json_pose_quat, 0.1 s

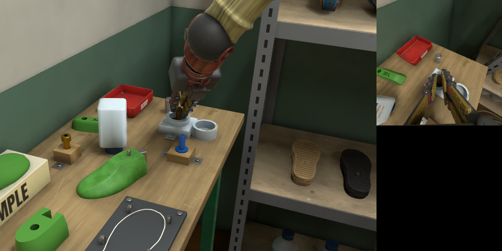R 568 -359 67, 12 -64 -76, -98 -19 0, 12. Camera 633 477 465, -9 -88 -47, -100 7 6
{"arm": {"position": [0.568, -0.359, 0.067], "rotation": [0.220, 0.725, -0.596, 0.266], "gripper": 0.012}}

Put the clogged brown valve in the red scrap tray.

{"arm": {"position": [0.568, -0.358, 0.074], "gripper": 0.000}}
